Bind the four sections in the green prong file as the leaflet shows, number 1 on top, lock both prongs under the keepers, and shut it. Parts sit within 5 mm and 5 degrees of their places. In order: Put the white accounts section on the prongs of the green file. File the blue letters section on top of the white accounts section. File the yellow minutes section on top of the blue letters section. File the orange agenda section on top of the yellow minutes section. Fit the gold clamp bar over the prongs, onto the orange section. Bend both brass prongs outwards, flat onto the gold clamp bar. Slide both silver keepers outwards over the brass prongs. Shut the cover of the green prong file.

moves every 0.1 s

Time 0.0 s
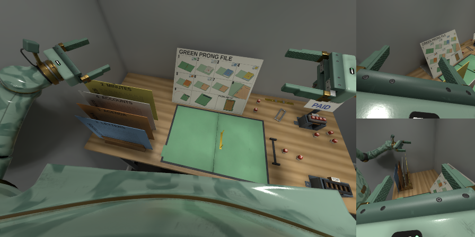C560 R567559321407507537536488593110e615589237 L431574357572506569564534431110e382588249 E505560

hold
B497498501
B490493504
B481486509
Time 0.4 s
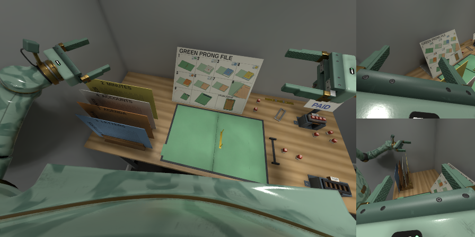C560 R567560321407507537536489593110e615589236 L431575356572506569564534431110e382588249 E505560

R502499496 B473481513
B468477515
B467476515
B469477514
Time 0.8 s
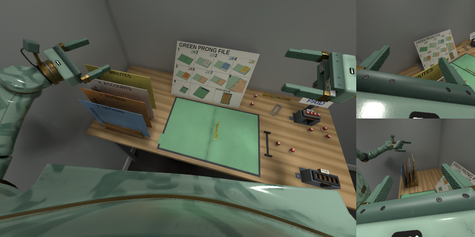C560 R567559321407506537536488593110e613589238 L431574357572506569564534431110e381588252 E505560

B473481512
B480486509
B490493505
B495498507
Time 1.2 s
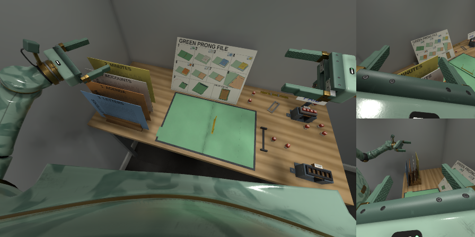C559 R567559322407506537536488593110e614589238 L431574357572506569564535431110e381589250 E505560

B492501518
B485501535
L499497495 B477501550
B472501560
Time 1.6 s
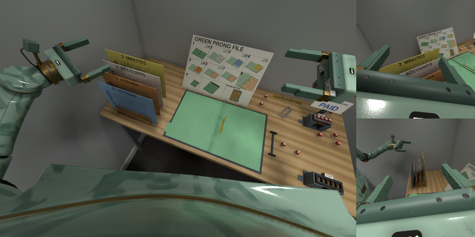C560 R567560321407507537536488593110e615589235 L431574357572506569563534431110e383588253 E505560

B469501567
B469500568
B470500565
B474501558
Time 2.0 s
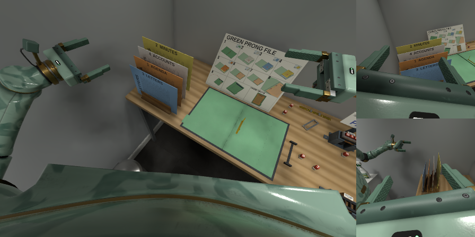C560 R567559321407507537536488593110e615589237 L431574357572506569564534431110e382588249 E505560

B479501546
B486501531
B494500514
hold
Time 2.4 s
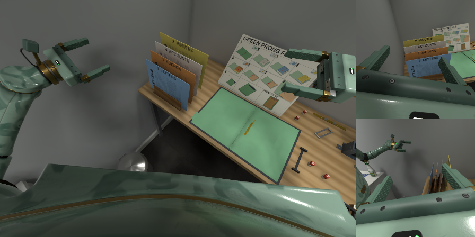C560 R567559321407507537536488593110e615589237 L431574357572506569564534431110e382588249 E505560

hold
hold
hold
hold
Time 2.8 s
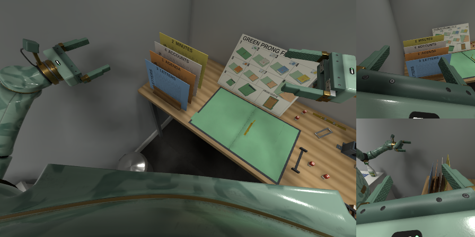C560 R567559321407507537536488593110e615589237 L431574357572506569564534431110e382588249 E505560

R500503500 L500503500
R501509501e506502497 L501509501e496505500
R500515500e510507496 L500515500e494510500
R500520500e509512496 L500521500e495516500
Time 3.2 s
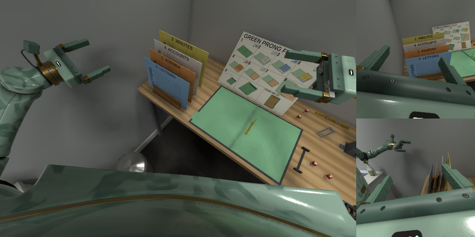C560 R567560321407507537536488593110e616586235 L431575356572506569564534431110e381586248 E505560

R500525500e506515496 L500525500e498519499
R500526500e505517496 L500525500e498520499
R500524500e504518498 L500523500e498520500
R500521500e503518499 L500521500e498519500
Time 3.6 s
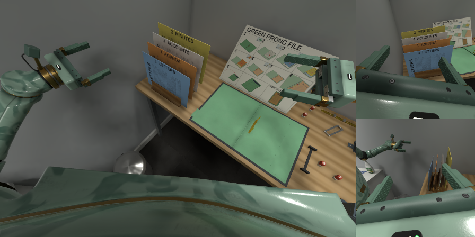C560 R566562319407507537536488593110e619584231 L431576354572506569564534431110e380585246 E505560

R500520500e503518499 L500521500e498519500
R500521499e503518499 L500520500e498519500
R500521499499500500500e503518499 L500521499e498520500
R500520500e503519500 L500521499e498520500
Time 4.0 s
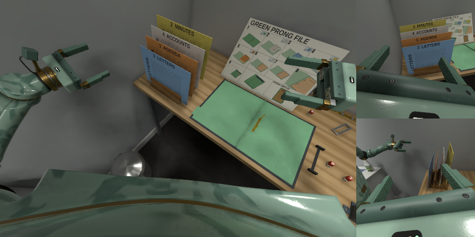C560 R566562317407507537536489593110e620583229 L431576352572506569564534431110e379584244 E505560

R500521500e502520500 L500521500e499521500
R500520500e502519499 L500520500e499520501
R500519500e503518499 L500519500e498519500
R500520499e503519499 L500520499e498519500
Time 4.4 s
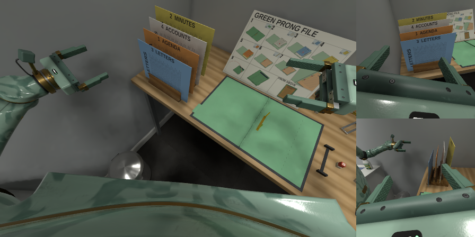C560 R566561314407507537536489593110e620582226 L430576349572506569564534431110e378584241 E505560

R500520499e502519499 L500520499e498520500
R500516499501500500500e503518500 L500516500e498518501
R500511499e503514501 L500510500e497514501
Re502506500 L500504499
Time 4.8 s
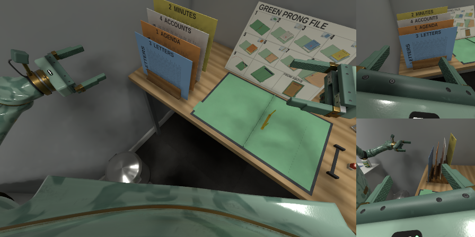C560 R566559311407507537536488593110e621581222 L430574346572506569564534431110e376583238 E505560

R500500499
L500499499
hold
hold
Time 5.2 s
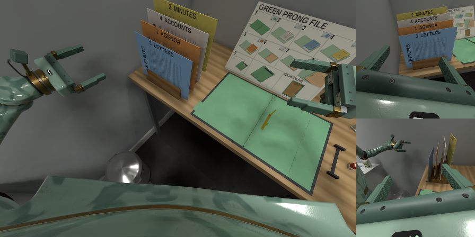C560 R566559311407507537536488593110e622581223 L430574346572506569564534431110e376583238 E505560

E499499
L500500499 E483491
E455477
E425461
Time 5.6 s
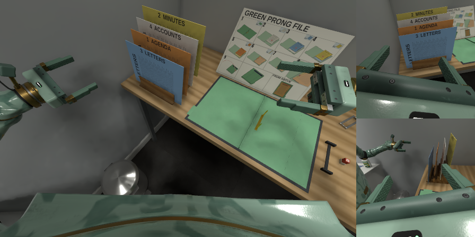C557 R558560316404507527527488596110e622582234 L419575338565506576570534438110e376584225 E499557

E408452
E413454
E438467
hold
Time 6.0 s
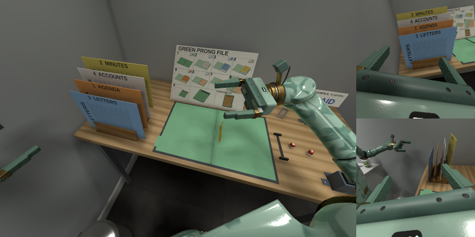C546 R526564329400507494493488599110e614585272 L389578303536506593587534464110e386588183 E480547

hold
hold
hold
hold
hold
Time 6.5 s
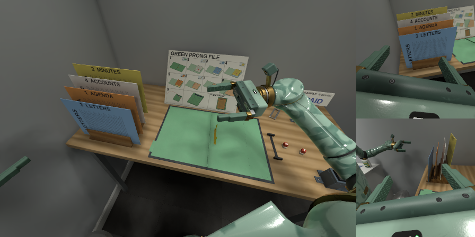C546 R524564329401507491491488599110e613586276 L387579300533506594588534467110e387588179 E478546

R492499503500501497496
R483498508499502494487
R472497513498503490500
R464496516497504487493
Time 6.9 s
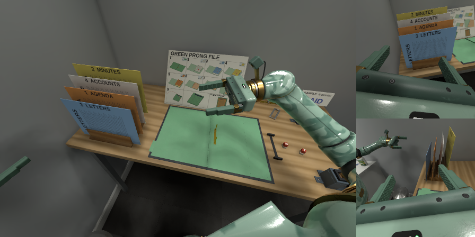C546 R514563333402517494492492599090e613582283 L387579300533506594588534467110e387588179 E478546

R463495517497505486500
R465495517498505487492
R466496517498505487500
R464496517497505487491
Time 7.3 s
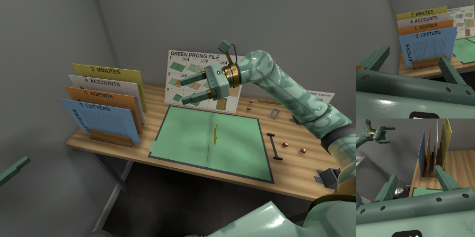C546 R499561340407536499498496600073e605573300 L387579300533506594588534467110e387588179 E478546

R462495517497505486500
R459494518497505485490
R457494520497506484500
R455494521497506483490
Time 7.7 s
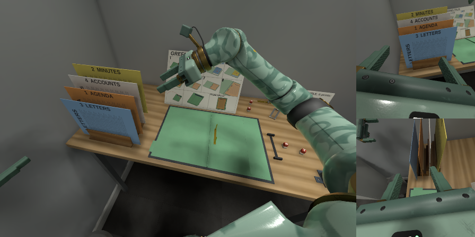C546 R481559348417555503505501600053e587566317 L387579300533506594588534467110e387588179 E478546

R454493521497506482500
R454493521497507482490
R455493521498507483500
R457493520498506484493
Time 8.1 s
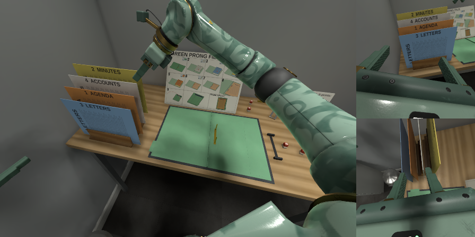C546 R462557357434575506514504599036e562550328 L387579300533506594588534467110e387588179 E478546

R461493518497505485500
R467493515498505487496
R475494511499504490500
R482495508500503493500
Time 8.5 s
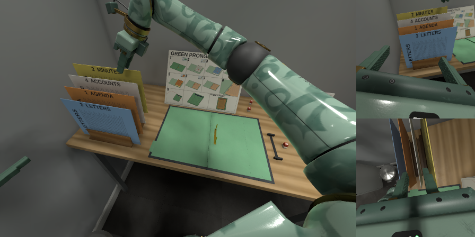C546 R449554363448585507520505598032e539536328 L387579300533506594588534467110e387588179 E478546

R490497505500502496500
hold
hold
hold
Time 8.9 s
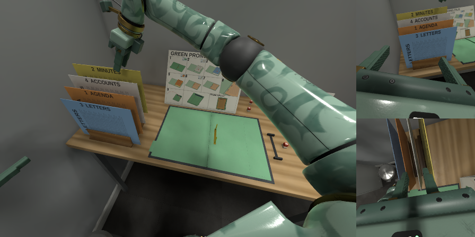C546 R447554364450586507522504598032e533533326 L387579300533506594588534467110e387588179 E478546

hold
R500508499
R500517498
R501526498
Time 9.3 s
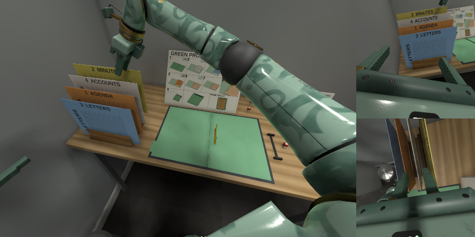C546 R447559364450586508522504598032e534535326 L387579300533506594588534467110e387588179 E478546

R501530498500500500495
R501529498
R500526499500500500494e502520500
R500521499
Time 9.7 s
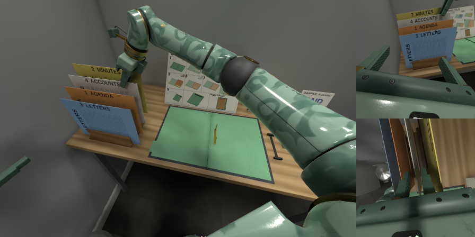C546 R447571364450586507522504598024e536543327 L387579300533506594588534467110e387588179 E478546

R500516499
R501508500
hold
hold
R500499499
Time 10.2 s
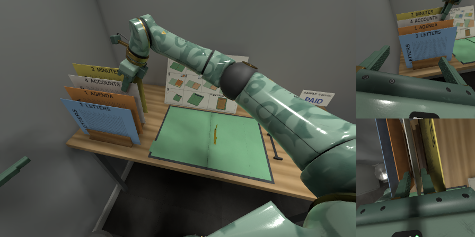C546 R447574364450586508522504598024e537546327 L387579300533506594588534467110e387588179 E478546

R500499499500500500476
hold
hold
hold
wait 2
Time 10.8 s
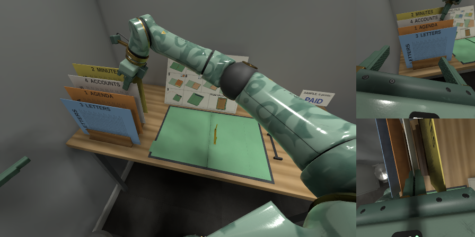C546 R447574363450586508522504597001e537546327 L387579300533506594588534467110e387588179 E478546

R500490500
R501480501
R505468500500500502500
R511464499501500505500
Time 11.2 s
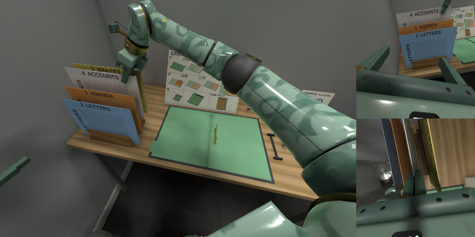C546 R449565364449586508522504598001e537542327 L387579300533506594588534467110e387588179 E478546

R521474496502500510500
R530490493503500514500
R537499492503500516500
R540500491503501517500
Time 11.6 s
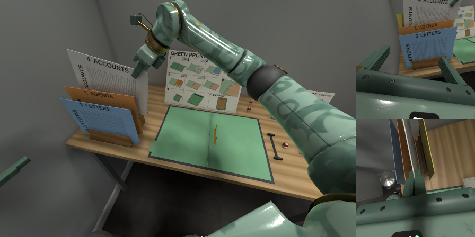C546 R462560361433573512521504598001e556549329 L387579300533506594588534467110e387588179 E478546

R542500489503501518500e558541486
R543501489504500519500
R544501490504500519500
R544500490504501519500
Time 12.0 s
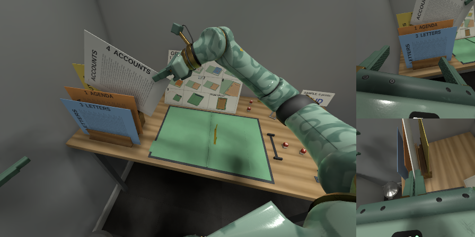C546 R480560357416551516521504598001e580565320 L387579300533506594588534467110e387588179 E478546

R543500490504501518500
R543500489504501518500
R542500490503501517500
R541500491503501517500e534519458
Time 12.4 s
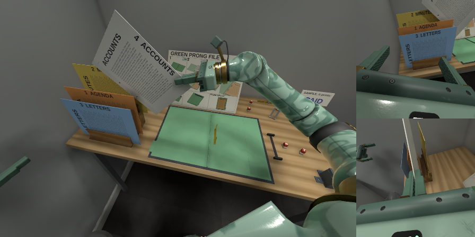C546 R496560353406530519522504598001e601575304 L387579300533506594588534467110e387588179 E478546

R539500491503500517500e526521458
R539500491503501516500e518524457
R541500492503501516500
R543501491502502517500
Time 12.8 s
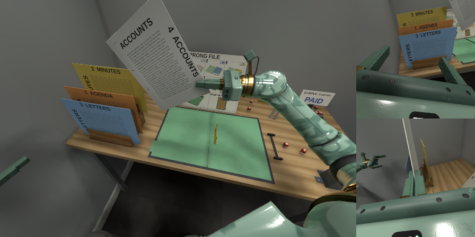C546 R516560349402502521521505598001e609584285 L387578300533506594588534467110e387588179 E478546

R545505489499503518500
R544509487495505516500
R539513487490506513500
R533516487486506511500
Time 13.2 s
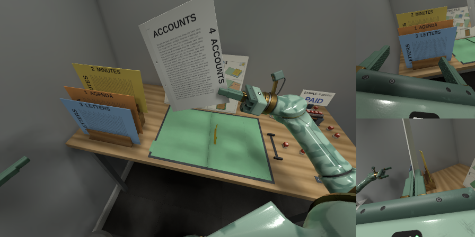C546 R533564343406484529526519595001e608595265 L387578300533506594588534467110e387588179 E478546

R527519487484506508500
R524520487483506506500
R522521488482506506500
R521520488482506505500
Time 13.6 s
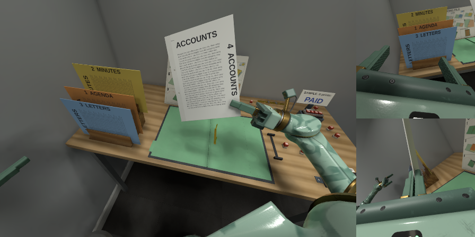C546 R543573338410485541531545584001e608597248 L387578300533506594588534467110e387588179 E478546

R521520488483506505500
R521520487483506505500
R521520487483506505500
R521520488483506505500
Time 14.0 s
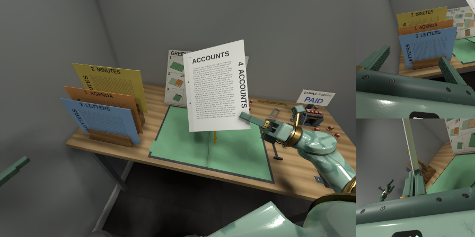C546 R552581333415491553534567566001e609594234 L387578300533506594588534467110e387588179 E478546

R521520488483505505500
R521520487483505506500
R521520487483506505500
R521520487483506505500
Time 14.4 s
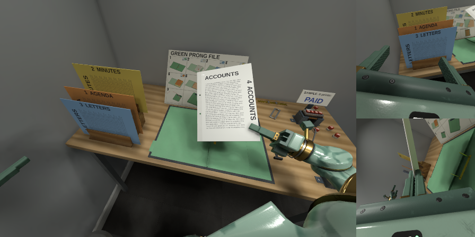C546 R561590327421500561533584543001e609589223 L387578300533506594588534467110e387588179 E478546

R521520487483506505500
R521521487483506505500
R520521487483505505500
R520520487484505505500
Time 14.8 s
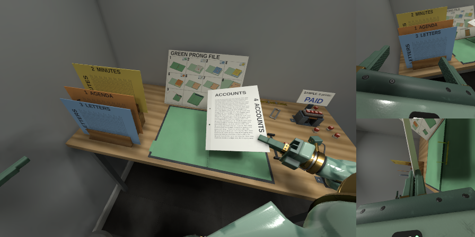C546 R570599322426511566529594517001e610582215 L387578300533506594588534467110e387588179 E478546

R519519487485505505500
R518517488486505504500
R514513491489504503500
R509509494492503502500
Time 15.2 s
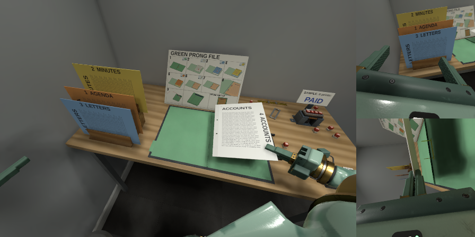C546 R577606318429520568524597497001e611576211 L387578300533506594588534467110e387588179 E478546

R504505497
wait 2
R500499500
hold
R501504502
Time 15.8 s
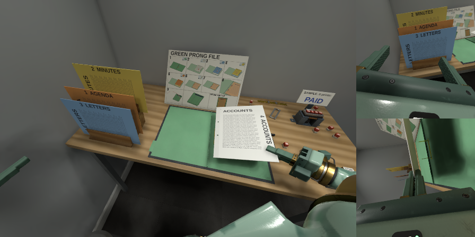C546 R578607317430521568524597495001e611575210 L387578300533506594588534467110e387588179 E478546

R502509505
R502510506500499501500
R502510505
R502509503
